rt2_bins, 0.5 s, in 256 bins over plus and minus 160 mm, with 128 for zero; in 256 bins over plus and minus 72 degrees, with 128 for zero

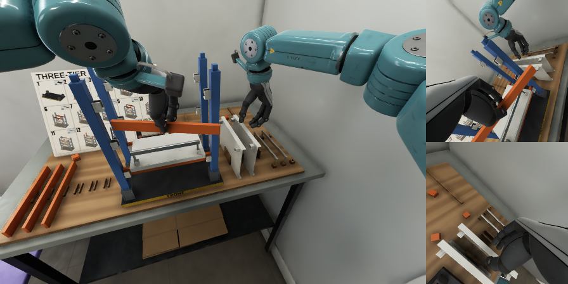R 630 -265 986, 0 45 -89, 0 -89 -45, 27, tips 16 26 124, 22 68 125, 5 68 125. L 517 -10 1085, 11 8 -99, -89 45 -6, 2, tips 19 -39 123, 24 -57 124, 4 -54 122. Base. Head -16 38. Camera 191 -24 1280, 76 -22 -61, -27 -96 0

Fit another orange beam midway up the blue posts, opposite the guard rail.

0 128 128 128 128 128 128 183 128 128 128 128 128 128 128 128 128 177 145 128 128 128 143 255 128 128 128 128 128 128 128 128 128 128 128 128 128 128
